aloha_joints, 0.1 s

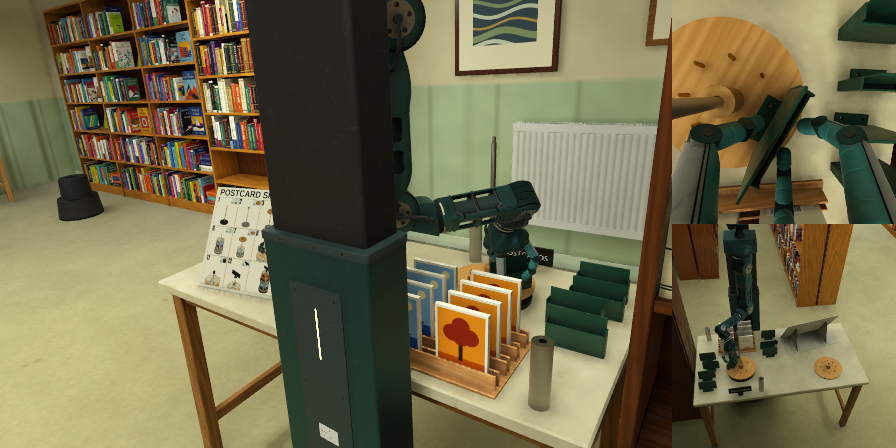R joints 43 -7 102 44 -93 72, 357 -130 804, 25 -9 -96, -45 -89 -3, 42, tips 0 -35 152, 23 13 151, -23 13 152. Torso joints 746. Base. Camera -695 -528 1333, 70 63 -32, 64 -76 -8
[0.744, -0.131, 1.784, 0.771, -1.615, 1.256, 0.29, 0.000, -0.035, 0.152, 0.023, 0.013, 0.151, -0.023, 0.013, 0.152, 0.746, 0.000, 0.000, 0.000]

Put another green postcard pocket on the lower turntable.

[0.744, -0.131, 1.792, 0.771, -1.620, 1.261, 0.33, 0.000, -0.034, 0.152, 0.028, 0.016, 0.152, -0.028, 0.016, 0.152, 0.746, 0.000, 0.000, 0.000]
